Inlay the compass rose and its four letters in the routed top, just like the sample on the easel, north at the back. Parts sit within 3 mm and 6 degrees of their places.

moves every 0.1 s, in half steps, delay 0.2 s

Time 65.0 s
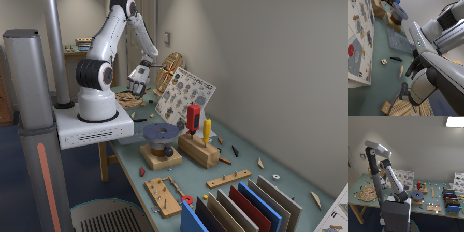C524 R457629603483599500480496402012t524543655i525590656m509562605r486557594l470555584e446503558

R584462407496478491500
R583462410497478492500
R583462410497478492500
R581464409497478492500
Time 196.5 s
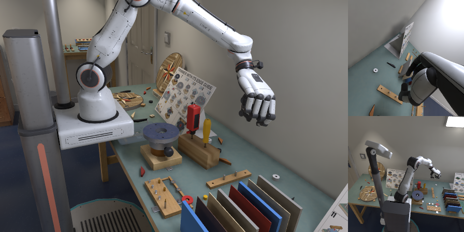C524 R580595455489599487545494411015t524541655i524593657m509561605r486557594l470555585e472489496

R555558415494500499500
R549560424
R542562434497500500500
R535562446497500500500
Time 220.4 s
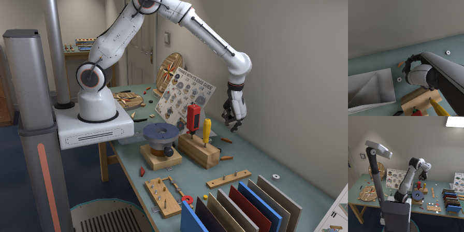C524 R559615514445575537575564482000t546611634i541657672m508557590r486553584l469553577e479494495

R497496500
hold
hold
Rt500497503i499499501
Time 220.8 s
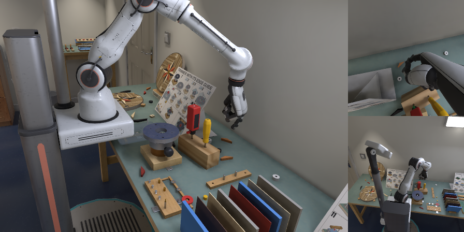C524 R560612515445575536575564483000t546611634i541657672m508557590r486553584l469553577e478493495

Rt498479521i493498502m500501503
Rt490435543i489495504m501502507r500501502l500500502
Rt483404539i486493504m501504512r500501504l501500502
Rt481404517i488493503m501502509r500503508l501502505
Rt485446500m500503507l501501505
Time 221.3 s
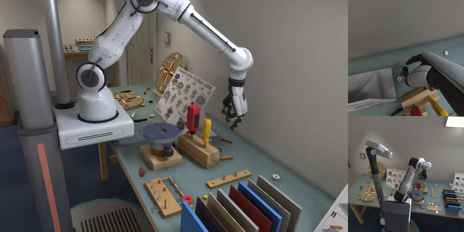C524 R560612515444575536575564483000t544585660i534655674m508558594r486553584l469553578e478493495

Rt491472495i496499500r500502504
Rt496487497r500501502l501500502
Rr500501502l501501501
hold
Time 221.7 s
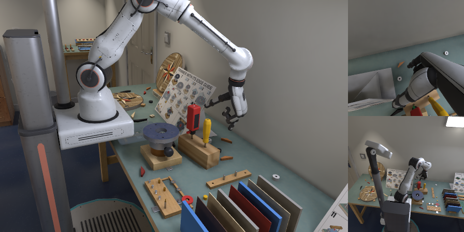C524 R559612515444575536575564483091t523492678i522647677m509562605r486556592l469554583e478493495

R498494501t500508501i500495502
R498490501t500513501i500489502
R498484501499496498500t500515501i500490502
R500480503497492495500t500512500i500490500
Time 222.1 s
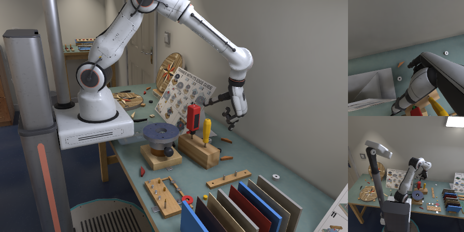C524 R560612515444575536575564483096t522487676i521647677m508562605r486557594l470555584e478493495

R505480507495484489500t499512500i500490500
R507488510493476483500t500513500i500490500
R508494511492468479500t500512500i500490500
R508498514493462476500t500510500i500490500
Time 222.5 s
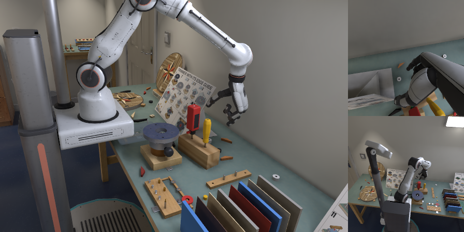C524 R560608515445578531578560486070t521505677i521631678m508562605r486557594l470555584e476492496

R509500516492458471500t500509496i500490500
R508506514495456469500t500509490i500490495
R508508514497456468500t501509483i500489488
R506512513500458468500t501505488i502488480
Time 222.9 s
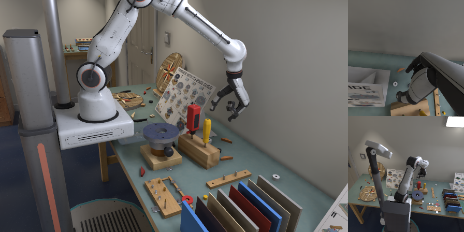C524 R563609517454588512589545507049t521520676i521618678m508562605r486557594l470555584e472489499

R505516511502462472500t501503490i502489484
R505518507506468477500t501508494i502490492
R505518504505472479500t501513495i501490498
R504518502505476482500t501510498i501494500
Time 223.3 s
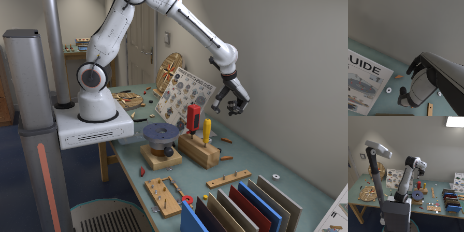C524 R566612519473596499590525536030t523530659i523600658m508562605r486557594l470555584e468487499

R501520504506478484500i501495500
R502520503507480485500t501502500
R502522503508480487500
R502526503508480487500t500501500
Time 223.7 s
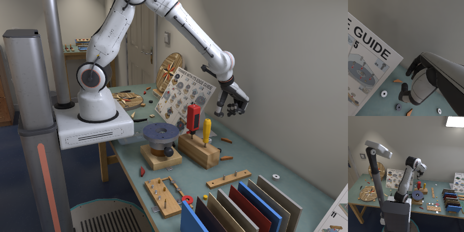C524 R568616521488599498583512554014t524542655i525592657m509562605r486557594l470555584e469487498

R504528502508480487500t500499499i500497499r500500499
R503532500506480488500t499500500i500499500r500499500
R503538500506482488500t500501500r500500501
R502544503506484488500
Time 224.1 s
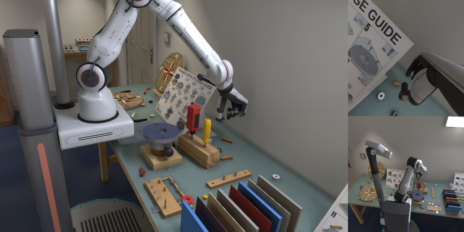C524 R570622522497600501575501566012t524543654i525590657m509562605r486557594l470555584e473490496

R501548502508486490500
R500550500505490494500
R500546500502494496500
R498538501r500500499
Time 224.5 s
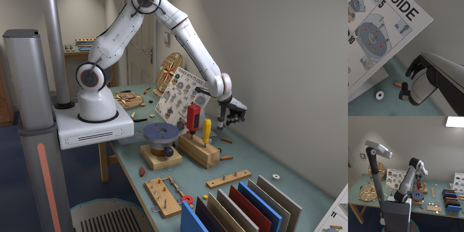C524 R571632522505600506566493575011t524544654i525589657m509562605r486557594l470555584e480495494

R497526500
R497520500
R499514498
R497508500
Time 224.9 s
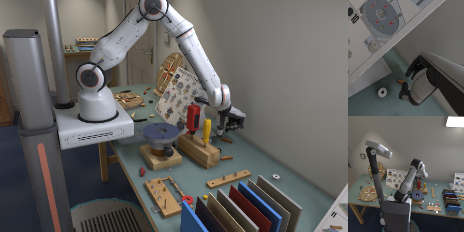C524 R572641522506600507563491577011t524544654i525589657m509562605r486557594l470555584e486500493

R497504500
hold
hold
hold
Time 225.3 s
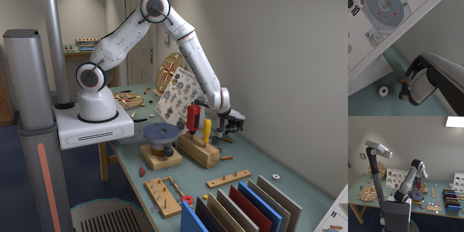C524 R572643522506600507564491577011t524544654i525589657m509562605r486557594l470555584e487501493

R511502505
R522510507
R518516505
R506516501502500499500
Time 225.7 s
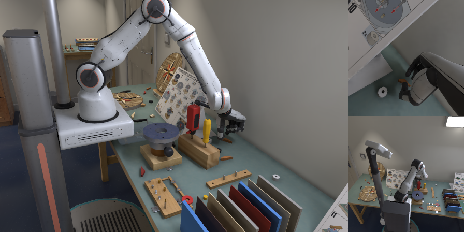C524 R573644523506600507564491577011t524544654i525589657m509562605r486557594l470555584e488502493

R500510500
R499508498
hold
hold
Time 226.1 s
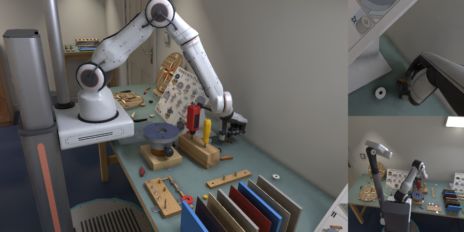C524 R575647523506600507564491577011t524544654i525589657m509562605r486557594l470555584e491505493

hold
hold
R498498501t500502500i500497500
Rt500505500i500495500
Ri500494499
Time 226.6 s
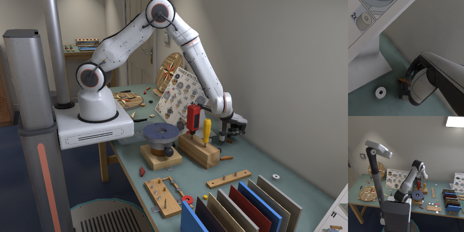C524 R575648523506600507564490577011t524544654i525589657m509562605r486557594l470555584e491505493

Ri501494499
Rt500502500i501495500
Rt500502500i501495500
Rt500503500i500495500
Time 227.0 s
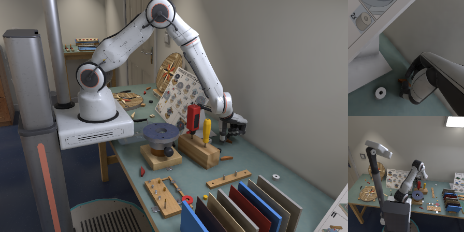C524 R575648523506600507564490577002t524549654i526583657m509562605r486557594l470555584e491505493

Rt500504500i500495500
Rt500501499i500498498m500500499r500500499l500500499
Rm500500497r500500497l500500498
Rm500500496r500500496l500501497
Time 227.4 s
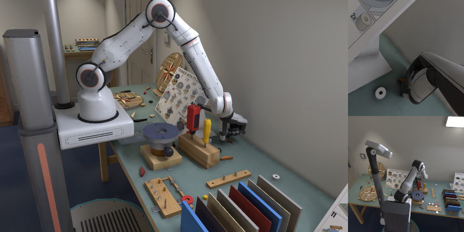C524 R575648523506600507564490577000t524550655i526580658m509562605r486557594l470555584e491505493

Ri500499500r500501497
hold
hold
R497492500t500503499i500498499m500500498r500500498l501500498
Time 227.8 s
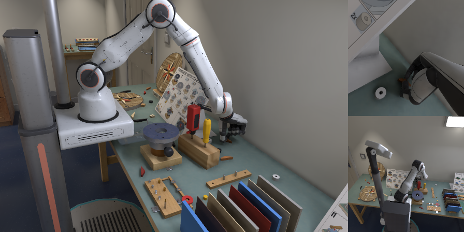C524 R575648523506600507564490577000t524549655i526580657m509562601r486558590l469556581e491505493

R497484500i500497499m500500497r500501497
R497468500500502500500l500500498
R497454500498504501500t501503499m500500498
R497434500497504500500r499500499
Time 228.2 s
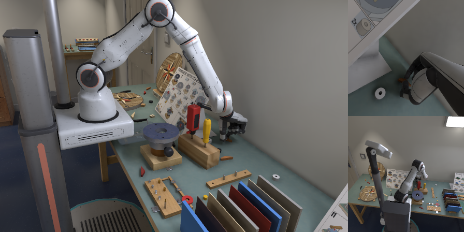C524 R575646523506600507564490577000t524549655i526580657m509562598r486558587l470557579e491504493

R494422499497504500500l501501499
R493404500497506502500
R490388500494508502500
R488380501491508501500
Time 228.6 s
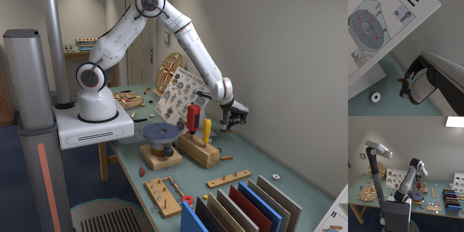C524 R575631523507600505566491574000t524549655i526580657m509562597r486558586l470557578e482497494

R488376504491508501500
R489380508488506501500
R488390511487504499500
R484398516489506498500
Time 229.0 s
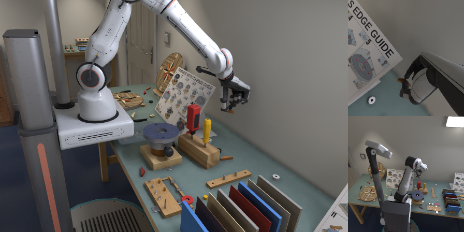C524 R572605523507600499571495570000t524549655i526580657m509562597r486558586l470557578e465485497

R476406522489508498500
R464422532493510500500
R454438542498510504500
R440454557501514509500
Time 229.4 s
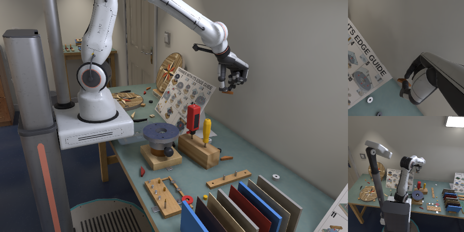C524 R568584527509599491574499567000t524549655i526580657m509562597r486558586l470557578e449479499

R432470570502516510500
R423484581504518512500
R416494586504518512500
R412506584502518510500
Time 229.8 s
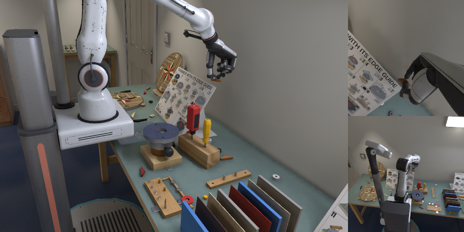C524 R555576540503600491581503558000t524549655i526580657m509562597r486558586l470557578e436477500

R408512581502518510500
R409516576503518508500
R410520573502516506500
R409524569502516506500
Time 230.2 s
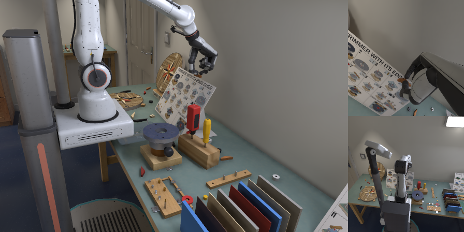C524 R535577559495600493588508546000t524549655i526580657m509562597r486558586l470557578e426476498

R411526565502516506500
R410530560502516503500
R405536559502516503500
R399542558502520503500
